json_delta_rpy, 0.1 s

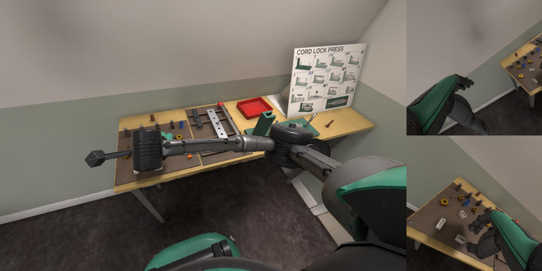R 417 17 62, 0 -2 -100, 100 -8 0, 25, tips 15 27 125, 24 66 125, 6 67 126, -10 40 66, -22 39 59. L 351 350 370, 0 0 -100, -100 0 0, 96, tips 15 12 123, 21 -106 124, 4 -106 125, -13 -107 122, -28 -104 102. Base. Head -18 42. Camera 144 -25 480, 60 -23 -77, -31 -95 5

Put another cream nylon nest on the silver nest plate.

{"right": {"position": {"x": -0.5, "y": 2.7, "z": -5.8}}}
